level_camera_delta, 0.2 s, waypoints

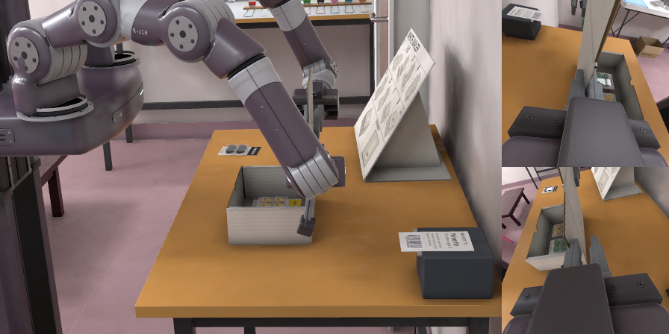R 90 489 1366, 10 34 94, 99 -1 -10, 18. L 96 490 1617, -16 33 -93, -99 -1 17, 8. Base. Camera 652, -2 33 94, 100 5 0

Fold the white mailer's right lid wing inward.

R490500507500501500518 L500500500500499500492 B500500500
